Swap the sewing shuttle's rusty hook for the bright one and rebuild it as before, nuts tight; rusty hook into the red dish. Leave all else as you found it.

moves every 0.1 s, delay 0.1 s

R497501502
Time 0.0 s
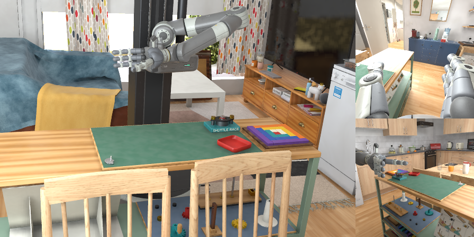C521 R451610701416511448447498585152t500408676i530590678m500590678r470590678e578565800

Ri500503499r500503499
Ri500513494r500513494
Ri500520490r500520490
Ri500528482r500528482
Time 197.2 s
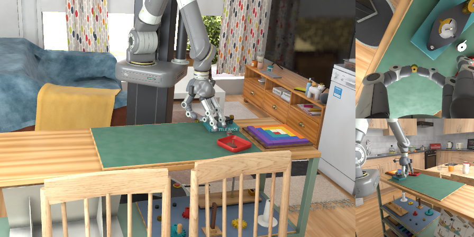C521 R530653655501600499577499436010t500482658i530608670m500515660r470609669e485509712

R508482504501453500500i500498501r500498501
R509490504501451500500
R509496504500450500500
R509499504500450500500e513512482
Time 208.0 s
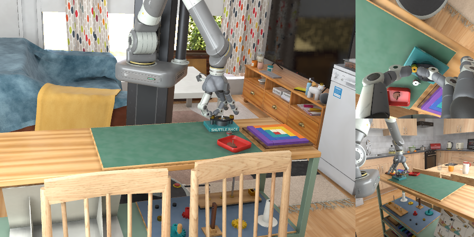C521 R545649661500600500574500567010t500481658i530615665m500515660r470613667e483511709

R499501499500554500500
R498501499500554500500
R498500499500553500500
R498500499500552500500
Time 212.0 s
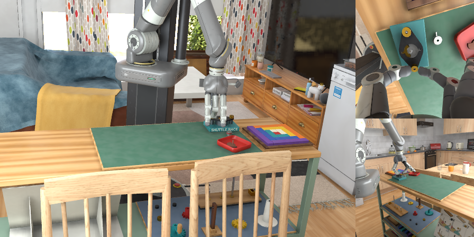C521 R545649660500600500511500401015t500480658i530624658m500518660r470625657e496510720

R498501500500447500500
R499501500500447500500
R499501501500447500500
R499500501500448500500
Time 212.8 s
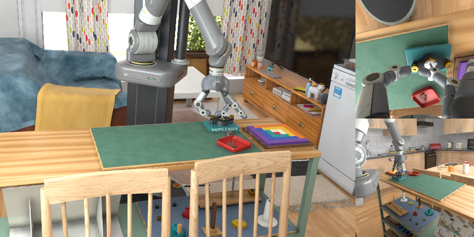C521 R545649660500600499600500508015t500480658i530625657m500518660r470624657e486510712

R499500501500447500500
R498500500500447500500
R497500501500447500500
R498500501500447499500
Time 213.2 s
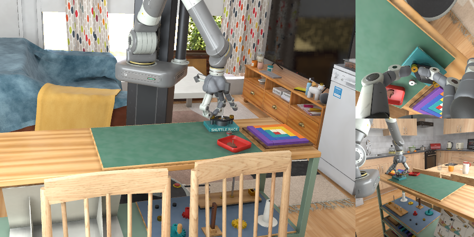C521 R545649660500600500554500584015t500480658i530625657m500518660r470624657e482511707

R498500501500448499500
R498500500500451500500t500504500m500496500
R499500500500469500500t500505500m500495500
R499500501500489500500t500505500m500495500
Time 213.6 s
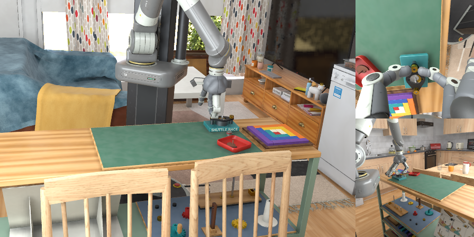C521 R545649660500600500483500598012t500481658i530625657m500516660r470624657e477512703

R498500502500498500500t500500499m500499499
R498501502500503500500t500502498i500497502m500496498r500498501
R499501501501523500500i500493506m500496497r500495504
R499501501501543499500i500493506m500497498r500493506e527509497
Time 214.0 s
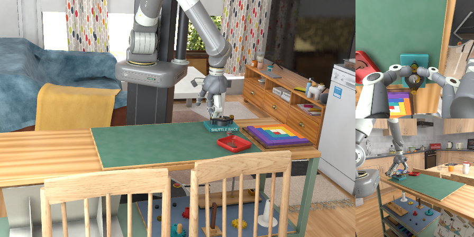C521 R545649660500600499480500598010t500482658i530624657m500515660r470624658e476512703

R499500501500552499500i500492506r500492506
R499500501500554500500i500492506r500492506
R499500501500553500500i500492506m500497499r500493505
R499500500500553500500i500492505r500493505
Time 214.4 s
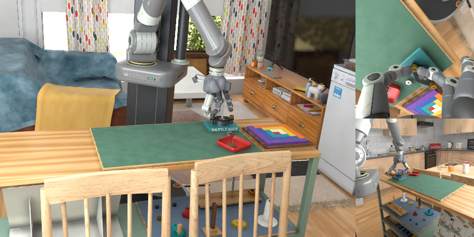C521 R545649660500600500560500580010t500482658i530614666m500515660r470614665e481511707

R499500500500553500500
R498500500500553500500
R498501500500553500500i500498501r500497501
R498501500500553500500
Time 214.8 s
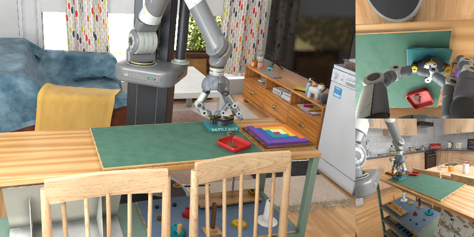C521 R545649660500600500599500511010t500482658i530607670m500515660r470608670e486510711

R498501500500553500500
R498501500500553500500r500499501
R498501500500553500500e529511502
R498501500500553500500
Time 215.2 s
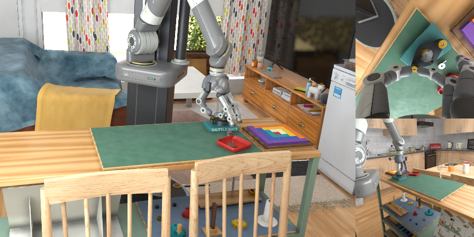C521 R545649660500600500576500435010t500482658i530606670m500515660r470606670e490510715

R498500500499553500500
R497500500499553500500
R497501500500553499500
R498501501500553499500
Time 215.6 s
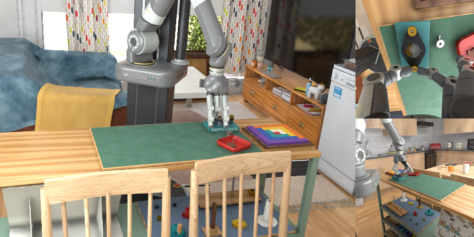C521 R545649660500600500504500400010t500482658i530606670m500515660r470605671e495510719

R498501501500553500500
R498501501500553500500
R498501501500553500500e533515506
R497501501500553500500
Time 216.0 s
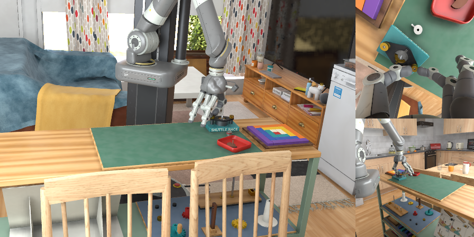C521 R545649660500600500429500429010t500482658i530606670m500515660r470605671e500511723

R498501501500553500500
R498501501500553500500
R498501501500553500500
R498501501500554500500
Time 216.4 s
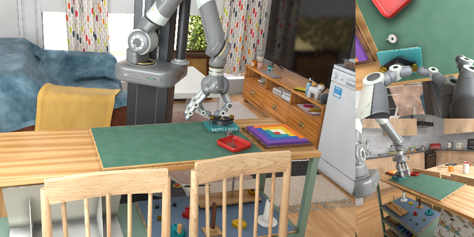C521 R545649660500600500400500503010t500482658i530606670m500515660r470605671e506513729

R498501501500554500500
R498501501500549500500
R498501501500530500500
hold
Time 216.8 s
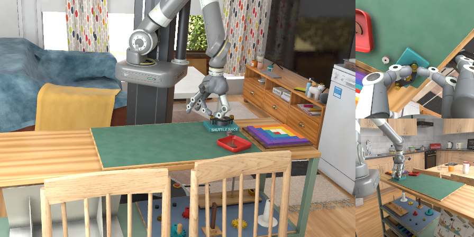C521 R545649660501600500430501571010t500481658i530606670m500515660r470605671e513516735

hold
hold
Rt500502499m500498499
R498500501500495500500t500500499m500499500
R498501501500476500500t500498500m500502500
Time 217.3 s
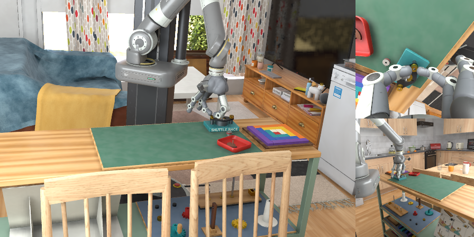C521 R545649660501600500432500574010t500481658i530606670m500515660r470605671e514516735

R498501500500456500500t500498500m500503500
R498500499500448500500t500498500
R498500500500446500500
R499500500500447500500i500504497r500505497
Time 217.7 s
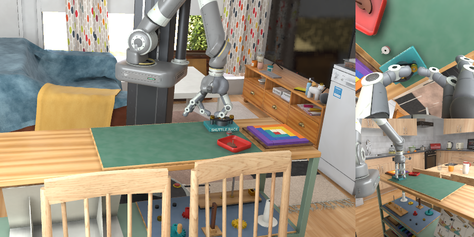C521 R544650660500600500407500537013t500480658i530606670m500516660r470605671e509514731

R499499499500448500500i500511493r500512492e505508484
R498500500500447499500t500501500i500513491r500515490
R499500500500447499500i500511492r500513490
R499500500500447500500i500509493r500508493
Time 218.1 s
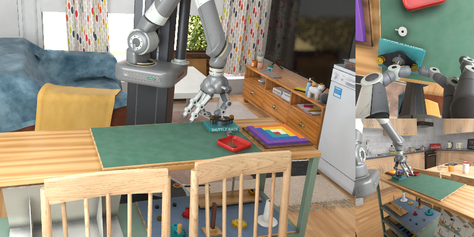C521 R544650660500600500415500447015t500479658i530615665m500518660r470615665e502512726

R499500500500447500500r500505495
R499500500500448500500i500504497
R498500500500448500500i500502498r500502498
R499500501500447499500i500501499
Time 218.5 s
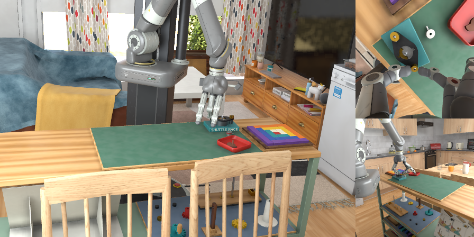C521 R545650660500600500470500404014t500480658i530623658m500518660r470623658e497510721

R499500501500447499500e508511483
R499501500500447500500r500501500
R499501501500447500500
R498501501500448500500
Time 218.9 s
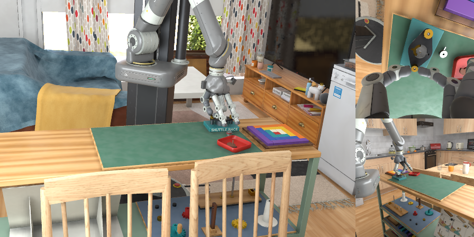C521 R545649660500600500558500419014t500480658i530625657m500518660r470625657e492510717

R498500501500448500500
R499500501500447500500
R499500500500447500500
R498501500500447500500
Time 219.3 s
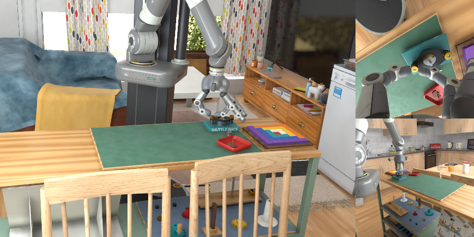C521 R545649660500600500599500487014t500480658i530625657m500518660r470625657e487510713

R498500501500447500500
R498500501500448500500
R498500501500448500500e507514480
R498501501500447500500
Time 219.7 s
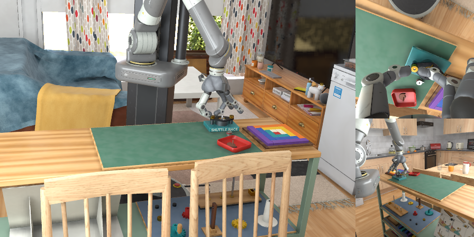C521 R545649660500600499583500555014t500480658i530625657m500518660r470625657e482511708

R499500501500447500500
R498500501501448500500
R498500501500451500500t500504500m500496500
R498500500500469500500t500505500m500495500
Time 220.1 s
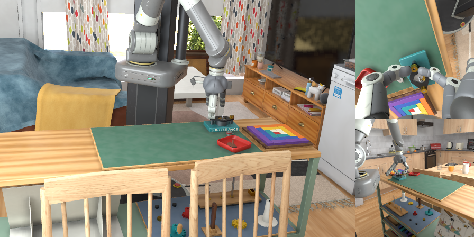C521 R545650661500600500507500600014t500480658i530625657m500518660r470625657e478512704

R499500501500489500500t500505500
Rt500500499m500499500
R499501501500503499500t500501498i500498502m500497498r500499501
R499501501500522499500t500502498i500493506m500496498r500495504
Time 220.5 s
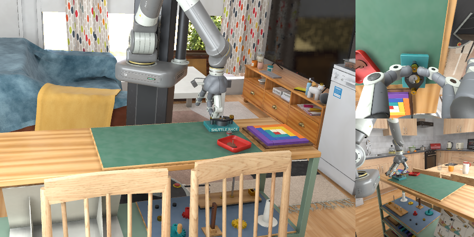C521 R545649660500600499478500598010t500482659i530625657m500515661r470625657e476513702

R499500501500543500500r500493506
R499500501501552500500i500492506r500492506e529508499
R499500501500554499500i500492506r500492506
R499500500500553500500i500492506r500492506
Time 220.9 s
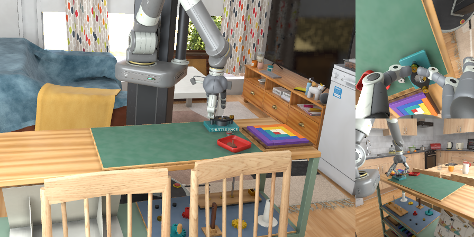C521 R545650661500600500532500595010t500482658i530618663m500515660r470619662e480512705

R499500500500553500500i500492505r500492505
R499501500500554500500
R499500500500554500500i500495503m500496498r500496503
R498500500500553499500i500497502r500497502
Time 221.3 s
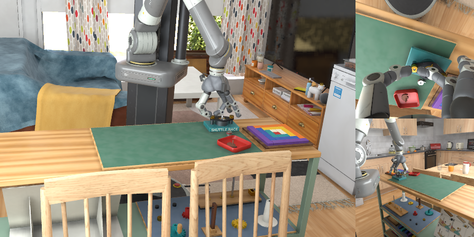C521 R545650661500600500591500541010t500482658i530608669m500515660r470609669e485511710

R498501500500552499500
R498501500500553500500
R498500500500553500500
R498500500500553500500e529511501
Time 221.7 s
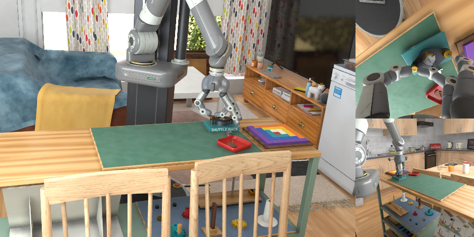C521 R545650660500600500592500461010t500482658i530606671m500515660r470606671e489510713

R497501500500553500500
R497501500500553500500
R497501500500553500500
R497501500500553500500
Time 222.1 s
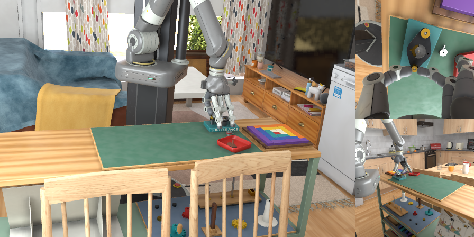C521 R545650660500600500543500410010t500482658i530605671m500515660r470606671e494510718

R497501501500553500500
R497501501500553500500e531514505
R497501501500554500500
R498501501500553500500
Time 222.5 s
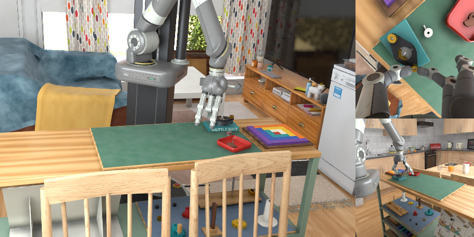C521 R545650660500600500454500411010t500482658i530605671m500515660r470606671e499511722

R498501501500553500500
R498501501499553500500
R498501501499553500500
R498501501500553500500
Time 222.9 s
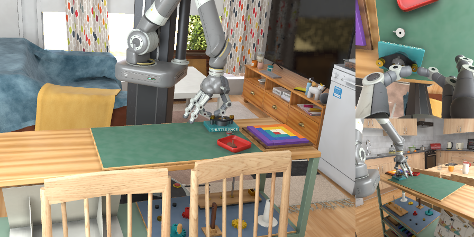C521 R545650660500600500404500473010t500481658i530605671m500515660r470606671e505512727

R498501501500553500500
R498501501500553500500
R498501501500550500500e537524511
R498500501500530500500
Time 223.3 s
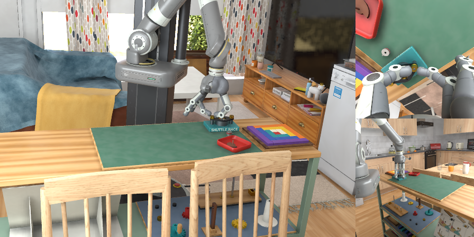C521 R545650660500600500415500553010t500481658i530605671m500515660r470606671e511515733

R498500501500509500500
R498501500500501500500
hold
Rt500502499m500497499
